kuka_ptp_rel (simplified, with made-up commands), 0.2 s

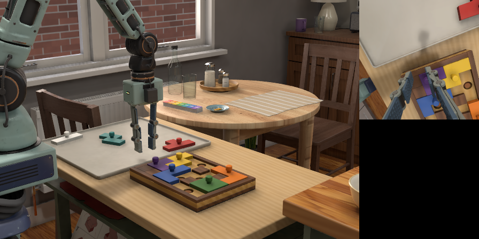R joints 25 18 18 128 -10 36 -84, 394 -58 92, 0 -1 -100, 99 -11 0, 32. Torso joints 380. Base. Camera -434 -1195 578, 62 73 -29, 76 -65 -1

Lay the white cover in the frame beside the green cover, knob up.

PTP_REL {A1 -6.37, A2 -0.80, A3 0.89, A4 1.35, A5 -0.76, A6 -0.58, A7 8.91}
GRIP(34.1)
